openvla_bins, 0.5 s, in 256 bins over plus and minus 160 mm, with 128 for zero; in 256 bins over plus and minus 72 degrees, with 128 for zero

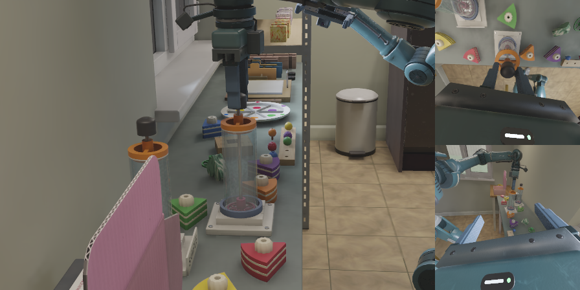R 255 -314 1466, -32 38 -87, -92 -34 19, 110. L 35 -80 1022, 5 95 32, 32 -32 89, 36. Camera 483, -4 -95 -32

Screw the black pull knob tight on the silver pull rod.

128 128 128 128 128 128 255 128 128 128 123 28 94 83
